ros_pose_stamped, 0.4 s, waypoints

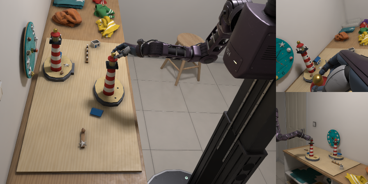R 486 -348 276, 83 17 -53, 20 -98 -1, 14, tips 12 21 105, 13 59 105, 6 36 60, -8 34 53, -18 32 47. Base. Camera 669 784 1032, -22 -74 -64, -98 14 17
pose: {position: {x: 0.4856, y: -0.3482, z: 0.2762}, orientation: {x: -0.870, y: -0.086, z: -0.483, w: 0.051}}
gripper: {position: 0.0142}
thumb: {thumb_x: 0.0120, thumb_y: 0.0206, thumb_z: 0.1045}
index: {index_x: 0.0128, index_y: 0.0587, index_z: 0.1055}
middle: {middle_x: 0.0056, middle_y: 0.0362, middle_z: 0.0602}
ring: {ring_x: -0.0084, ring_y: 0.0336, ring_z: 0.0526}
little: {little_x: -0.0179, little_y: 0.0324, little_z: 0.0473}
base: {forward: 0.0000, left: 0.0000, turn_left: 0.000}

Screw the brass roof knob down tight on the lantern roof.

pose: {position: {x: 0.4877, y: -0.3484, z: 0.2759}, orientation: {x: -0.870, y: -0.086, z: -0.483, w: 0.051}}
gripper: {position: 0.0156}
thumb: {thumb_x: 0.0125, thumb_y: 0.0196, thumb_z: 0.1048}
index: {index_x: 0.0127, index_y: 0.0578, index_z: 0.1054}
middle: {middle_x: 0.0055, middle_y: 0.0363, middle_z: 0.0617}
ring: {ring_x: -0.0084, ring_y: 0.0336, ring_z: 0.0547}
little: {little_x: -0.0178, little_y: 0.0331, little_z: 0.0498}
base: {forward: 0.0000, left: -0.0001, turn_left: 0.000}
